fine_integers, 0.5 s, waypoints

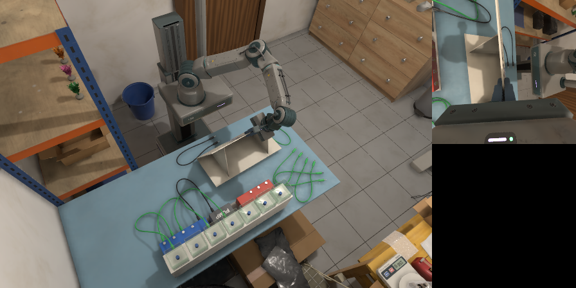R 515 54 269, -46 -32 -83, -87 -2 49, 3. Base. Camera 1020 -444 1266, -45 29 -84, 52 85 2
51545,5420,26926,19053,-17068,-1747,280,0,0,0

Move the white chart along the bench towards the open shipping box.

44965,-1671,27777,19013,-17059,-1797,0,0,0,-3
